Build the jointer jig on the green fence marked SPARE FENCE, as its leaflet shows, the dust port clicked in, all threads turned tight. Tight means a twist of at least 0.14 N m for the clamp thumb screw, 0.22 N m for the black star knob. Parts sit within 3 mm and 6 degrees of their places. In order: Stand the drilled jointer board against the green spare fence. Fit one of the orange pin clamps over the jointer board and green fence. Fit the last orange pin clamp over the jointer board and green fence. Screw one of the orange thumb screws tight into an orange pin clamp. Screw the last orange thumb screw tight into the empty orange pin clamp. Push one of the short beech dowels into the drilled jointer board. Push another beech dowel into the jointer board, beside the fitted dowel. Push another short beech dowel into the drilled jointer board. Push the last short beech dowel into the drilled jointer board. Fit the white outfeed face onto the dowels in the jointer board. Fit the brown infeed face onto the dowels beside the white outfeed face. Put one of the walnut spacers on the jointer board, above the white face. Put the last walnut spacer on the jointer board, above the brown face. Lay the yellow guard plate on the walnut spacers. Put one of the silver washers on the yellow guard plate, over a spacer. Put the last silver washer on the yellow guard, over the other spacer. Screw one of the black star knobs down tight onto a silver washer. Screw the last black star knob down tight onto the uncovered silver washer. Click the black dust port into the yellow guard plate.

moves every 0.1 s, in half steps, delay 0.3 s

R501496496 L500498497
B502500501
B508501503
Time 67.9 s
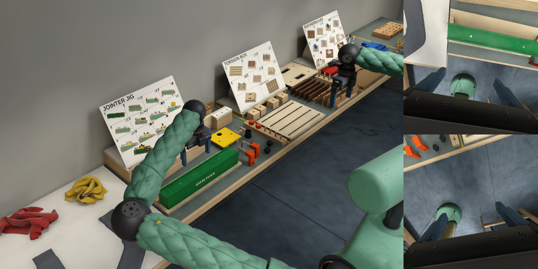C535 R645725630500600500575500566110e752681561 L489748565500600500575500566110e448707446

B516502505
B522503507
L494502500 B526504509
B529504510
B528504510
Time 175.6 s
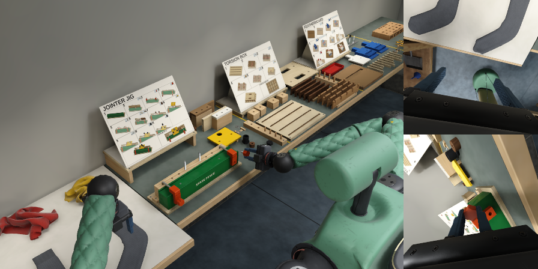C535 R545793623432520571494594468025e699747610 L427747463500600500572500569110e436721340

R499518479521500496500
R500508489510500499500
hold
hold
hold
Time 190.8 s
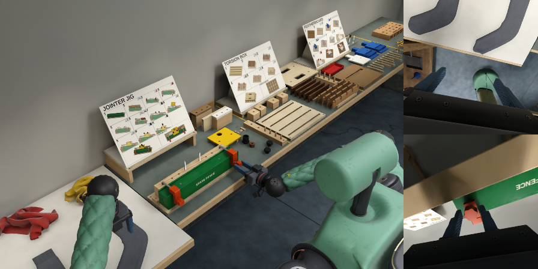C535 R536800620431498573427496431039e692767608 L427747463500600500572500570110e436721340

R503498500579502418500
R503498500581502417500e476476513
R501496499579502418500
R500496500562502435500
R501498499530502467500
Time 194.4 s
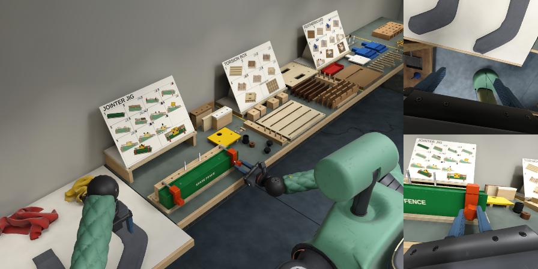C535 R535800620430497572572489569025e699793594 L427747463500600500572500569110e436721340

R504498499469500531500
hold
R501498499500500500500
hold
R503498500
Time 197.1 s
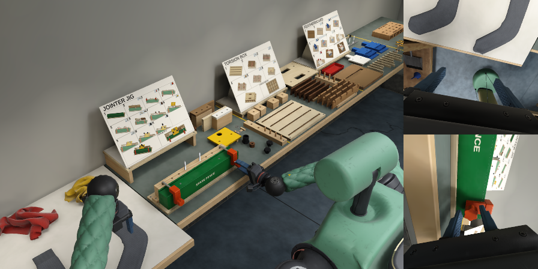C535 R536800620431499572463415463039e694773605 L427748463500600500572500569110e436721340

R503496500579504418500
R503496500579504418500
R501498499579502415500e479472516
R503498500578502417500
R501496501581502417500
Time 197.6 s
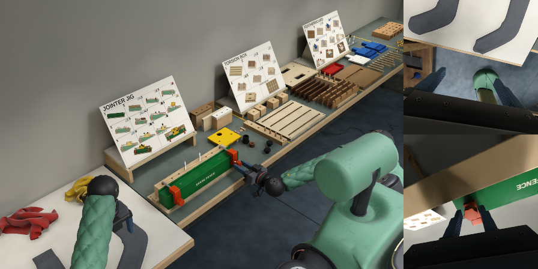C535 R536800620431498573427508432039e691765609 L427747463500600500572500569110e436721340

R503498500579502418500e477472514
R501496499578502419500
R501496499581502417500
R501498499561502436500
R503498500530502467500
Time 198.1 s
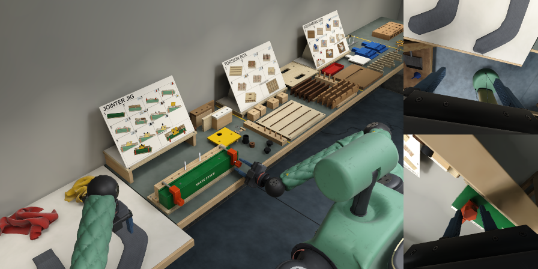C535 R536800620431497573470592475039e687757613 L427747463500600500572500569110e436721340

R503498500507500493472
R501496499500500500500
hold
hold
hold
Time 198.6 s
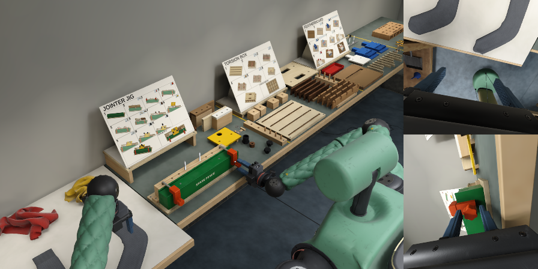C535 R536800620431497572499600502029e686755614 L427747463500600500572500569110e436721340

hold
R501498501483498520500
R501498501450498552500e499518496
R503498500428498575500
R503498500422498583500e506530492
R503498500421498585500
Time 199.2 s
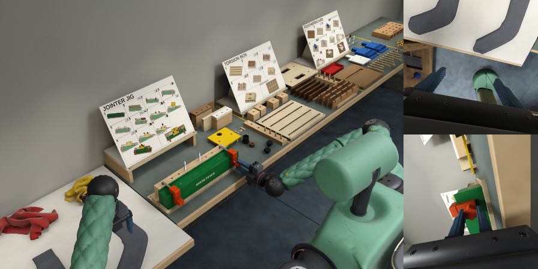C535 R536800620431498573481597485025e687756613 L427747463500600500572500569110e436721340

R503498500421498585500
R503498500419498586500e504530490
R503498500421498585500
R503498500422500583500
R503498500422500581500e503532489
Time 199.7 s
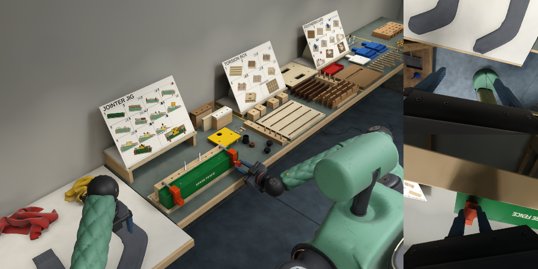C535 R535800620431499572429522433025e690764610 L427747463500600500572500569110e436721340

R503498500422498581500
R503498500421498582500
R503500500419500583500e503536486
R503500500419500583500
R503498500419498583500e503532486
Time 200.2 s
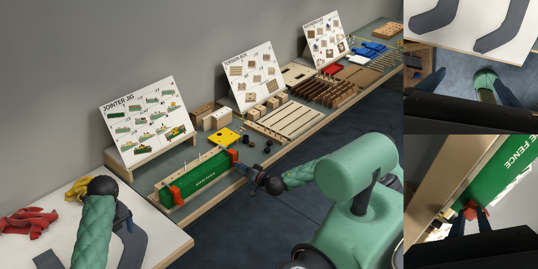C535 R535800620430499572453425453025e694772606 L427747463500600500572500569110e436721340

R503498500419498583500
R503498500418498582500
R503498500419498583500e503542480
R503500500419498583500
R503498500419498581500e501544476
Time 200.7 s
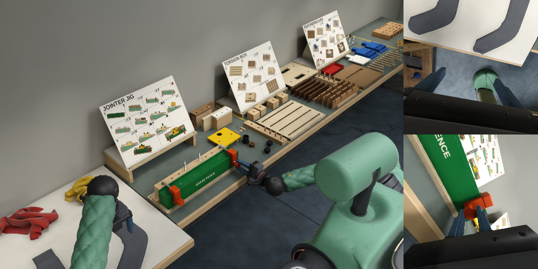C535 R535800620430498571527407524025e696781601 L427748463500600500572500569110e436721340

R504498499419498581500
R504498499419498583500e501552470
R503500500419498583500
R503498500419498583500e497562460
R503498500439498564500
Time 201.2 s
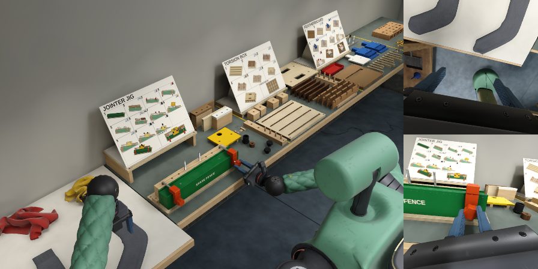C535 R535800620430497572571490569025e699793594 L427748463500600500572500569110e436721340

R503498500472500528500
hold
R503498500499500501500
hold
hold
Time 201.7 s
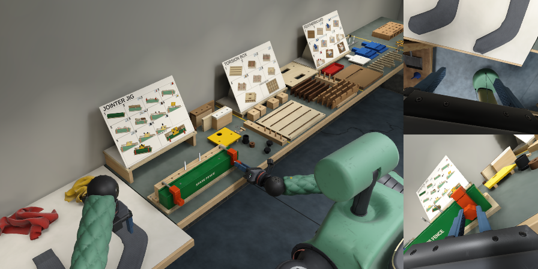C535 R535800621431497572562550561025e699802587 L427747463500600500572500569110e436721340

R503498500500500500514
hold
hold
hold
R501498499518500482500
R501498499551502446500e491460534
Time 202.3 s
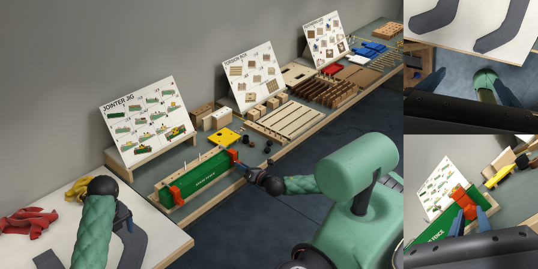C535 R535800621430497572561550561036e699803587 L427747463500600500572500569110e436721340

R503498500574502424500
R503498500579502418500e489442542
R501498499578502419500
R503496500581504417500
R503498500578504417500e484458530
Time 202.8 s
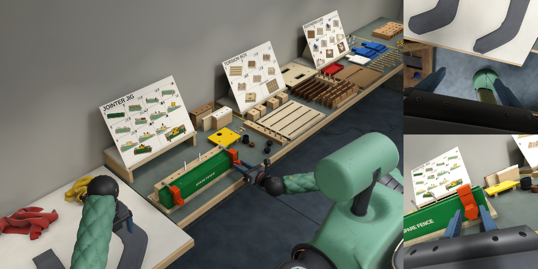C535 R535800620430497571571495570039e698792594 L426748463500600500572500569110e436721340

R503498500578502417500
R501498499579502418500
R501498499579502418500e483466523
R503498500581502417500
R503496500579502418500
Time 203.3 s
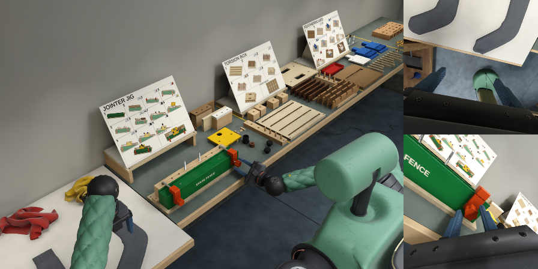C535 R535800620430498572531409528039e696780601 L427747463500600500572500569110e436721340

R501498499576504418500e480472520
R501496499579504418500
R503498500581502417500
R503500500579502415500e482474516
R503498500578502417500
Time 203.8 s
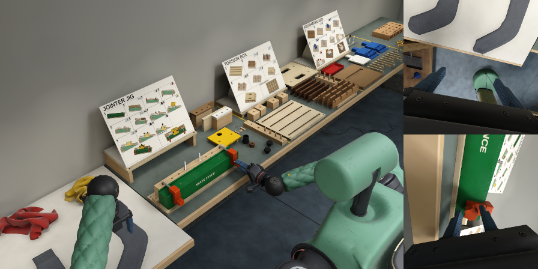C535 R535800620431499572456421457039e693771607 L427747463500600500572500570110e436721340

R501496499579502418500e480470517
R501496499578502419500
R501496501581502417500
R503498500581502417500e480474514
R503496500579502418500
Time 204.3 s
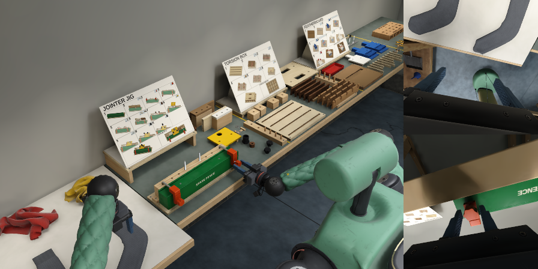C535 R535800620431498573428518433039e689763610 L427747463500600500572500569110e436721340

R501496499581502417500
R501498499579502418500e476472513
R501498499561502436500
R503498500528502469500
R503500500508502492472
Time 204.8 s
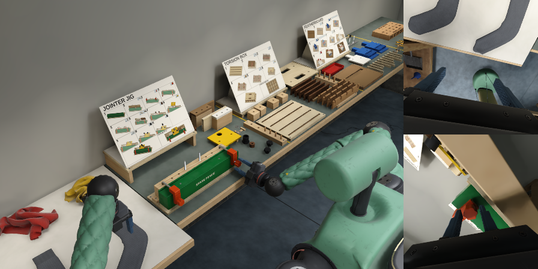C535 R535800620431497572477596482039e686755613 L427747463500600500572500569110e436721340

R503498500500500500500
hold
R503498500
R503498500482500518500
R501498499450498552500
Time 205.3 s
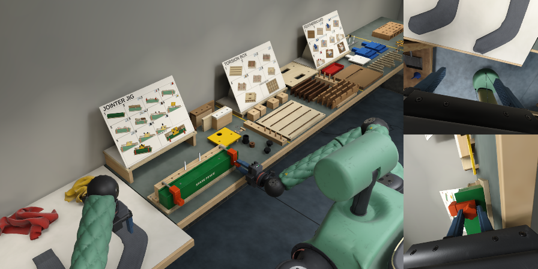C535 R535800621431497572498600502026e685754614 L427747463500600500572500569110e436721340

R503498500428498575500e503530492
R503498500421498582500
R503498500421498585500
R503500500422498583500e503528492
R503500500421498585500
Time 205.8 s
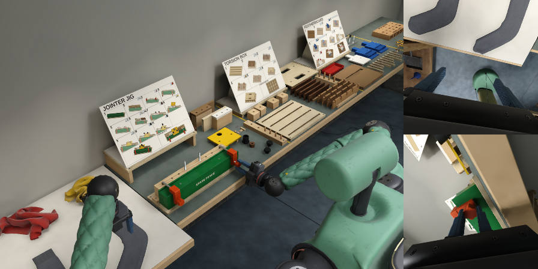C535 R535800621431498572460584464025e688759612 L427747463500600500572500569110e436721340

R501500499421500585500
R503500500419500583500
R503500500419498583500e506530489
R503500500419498583500
R503500500419500583500
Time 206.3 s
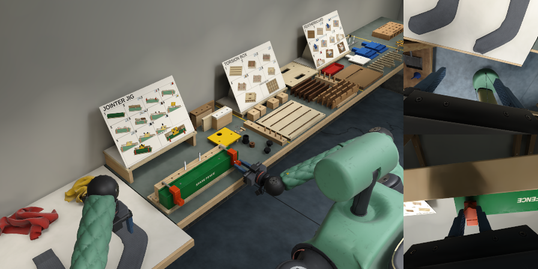C535 R535800621431499572428491431025e691767609 L427748463500600500572500569110e436721340

R503500500419500583500e503536486
R503500500422498581500
R503500500419498583500
R503498500419498583500e504536484
R503498500419498581500
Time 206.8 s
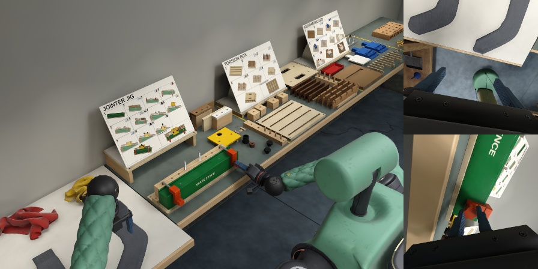C535 R535800621430498572474407473025e694775604 L427747463500600500572500569110e436721340

R503498500419498581500
R503498500419498583500e503544477
R503498500419498583500
R501498501419498581500e500546475
R501498501421498582500
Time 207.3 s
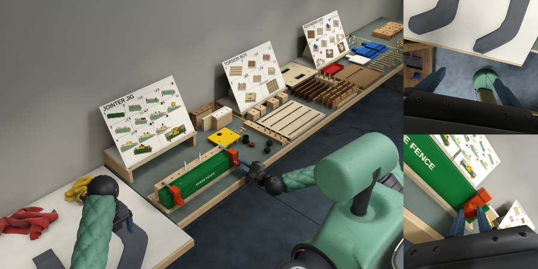C535 R535800621430498571548424544025e697785599 L427747463500600500572500569110e436721340

R501498501419498583500e499558467
R501498501421498582500
R501498501438498565500e496552467
R501500501470500533500
R501498501493500507500
